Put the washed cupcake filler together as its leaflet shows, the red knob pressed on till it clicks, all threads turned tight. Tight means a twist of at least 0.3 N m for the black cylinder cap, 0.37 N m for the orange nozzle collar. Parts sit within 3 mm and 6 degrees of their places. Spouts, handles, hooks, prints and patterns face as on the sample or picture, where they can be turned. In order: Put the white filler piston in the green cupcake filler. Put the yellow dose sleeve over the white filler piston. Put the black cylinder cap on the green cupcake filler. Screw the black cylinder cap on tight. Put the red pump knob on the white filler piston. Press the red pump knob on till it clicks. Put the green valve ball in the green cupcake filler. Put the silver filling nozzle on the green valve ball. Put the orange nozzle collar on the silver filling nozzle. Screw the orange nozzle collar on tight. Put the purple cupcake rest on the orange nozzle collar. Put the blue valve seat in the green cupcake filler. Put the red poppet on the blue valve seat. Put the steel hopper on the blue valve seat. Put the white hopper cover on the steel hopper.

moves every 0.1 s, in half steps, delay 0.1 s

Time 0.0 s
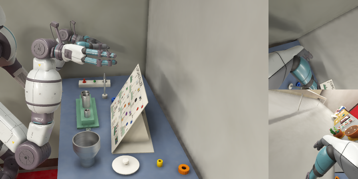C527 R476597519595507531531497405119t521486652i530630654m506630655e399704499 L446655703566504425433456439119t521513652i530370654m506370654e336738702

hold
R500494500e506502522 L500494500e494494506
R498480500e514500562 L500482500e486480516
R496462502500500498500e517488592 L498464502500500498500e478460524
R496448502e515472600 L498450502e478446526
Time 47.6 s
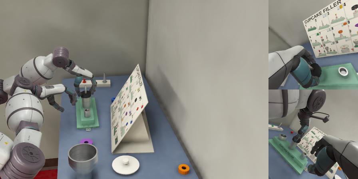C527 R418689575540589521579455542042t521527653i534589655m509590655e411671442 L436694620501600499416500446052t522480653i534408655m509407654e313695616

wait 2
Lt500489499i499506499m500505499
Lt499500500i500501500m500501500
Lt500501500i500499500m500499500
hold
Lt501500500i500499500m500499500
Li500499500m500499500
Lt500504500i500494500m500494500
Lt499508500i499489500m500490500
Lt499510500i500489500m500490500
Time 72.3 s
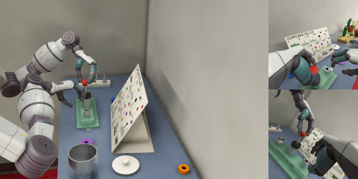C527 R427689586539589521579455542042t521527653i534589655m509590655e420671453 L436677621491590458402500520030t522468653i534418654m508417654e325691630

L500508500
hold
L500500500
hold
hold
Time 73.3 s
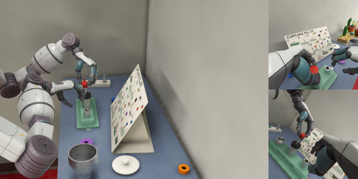C527 R427689586540589521579455542042t521527653i534589655m509590655e420671453 L436679621492590457402500520030t522468653i534418654m509417654e324692630

L500530500
L500530500
hold
hold
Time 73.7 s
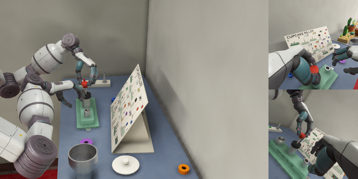C527 R426690585539589521579455542042t521527653i534589655m509590655e420671453 L436680621492590458402501520030t524468653i534418654m509417653e324692630

hold
hold
L499522498501498502500t500481495i499509498m499508498
L499514498501494502500t499500500i500501500m500501500
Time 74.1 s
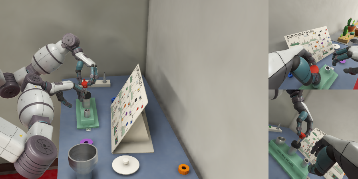C527 R426690585539589521579455542042t521527653i534589655m509590655e420671453 L436680621492590458402501520030t524468653i534418654m509418653e324692630

L499508498499492502500t500501500i500499500m500499500
L500502500499492502500e497508491
L500500500t500500499i499499500m500499500
Lt500501500m500499500
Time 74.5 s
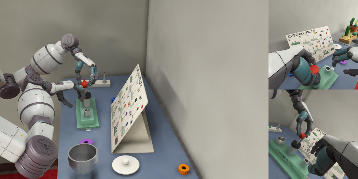C527 R427689586540589521579455542042t521527653i534589655m509590655e420671453 L436680621493590457401500515035t524470653i534416655m509416653e323693629

L499500498t500504500i500495500m500495500
Lt499508500i500490499m500490500
Lt498510500i500488500m500487501
Lm500491501
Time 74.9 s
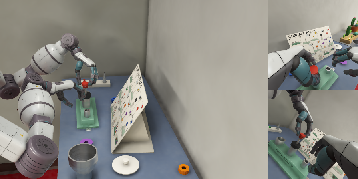C527 R427689586540589521579455542042t521527653i534589655m509590655e420671453 L436680621494590458401500515047t524476653i534409654m509408653e323693628

Lt498504500m500497500
L500504500t499501500i500499500m500501500
Lm500501500
hold
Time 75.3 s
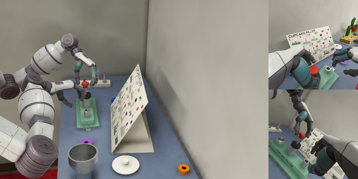C527 R427689586540589521579455542042t521527653i534589655m509590655e420671453 L436680621493590458401500515058t522481653i534403655m509403654e323693628

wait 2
Lt500503501i499495501m499505498
Lt499513502i495485502m498525485
Lt500523501i493479501m498539462
Lt500526498i492478498m500533450
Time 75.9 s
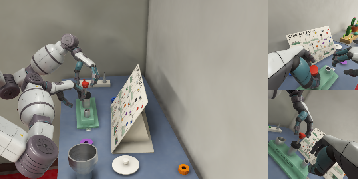C527 R427689586540589521579455542042t521527653i534589655m509590655e420671453 L436680621493590458401500515068t521494655i530388657m507424641e323693628

Lt500520497i492483496m501522457
Lm501507478
Lm501503492
Lm500500494
